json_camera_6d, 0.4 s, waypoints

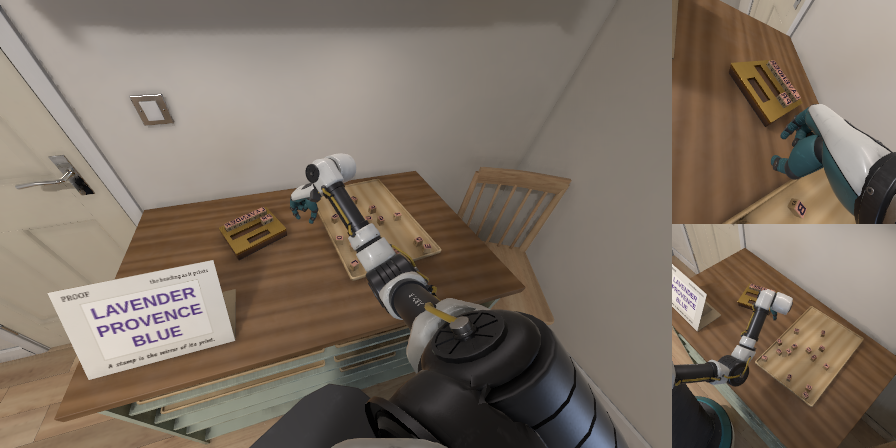R -100 -19 787, -3 74 67, -92 -29 27, 17, tips 15 24 124, 15 70 125, 6 43 73, -10 40 66, -22 39 60. Base. Head -40 42. Camera 1470, 2 -72 -69
{"arm": {"position": [-0.100, -0.019, 0.787], "rotation": [-0.395, 0.608, -0.688, -0.918, -0.288, 0.272], "gripper": 0.017, "thumb": [0.015, 0.024, 0.124], "index": [0.015, 0.070, 0.125], "middle": [0.006, 0.043, 0.073], "ring": [-0.010, 0.040, 0.066], "little": [-0.022, 0.039, 0.060]}, "base": [0.000, 0.000, 0.000], "head": [-0.698, 0.740]}

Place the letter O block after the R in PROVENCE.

{"arm": {"position": [0.014, 0.021, 0.785], "rotation": [-0.011, 0.695, -0.719, -1.000, -0.021, -0.005], "gripper": 0.017, "thumb": [0.015, 0.025, 0.124], "index": [0.015, 0.070, 0.125], "middle": [0.006, 0.043, 0.073], "ring": [-0.010, 0.040, 0.066], "little": [-0.021, 0.040, 0.059]}, "base": [0.000, 0.000, 0.000], "head": [-0.695, 0.739]}
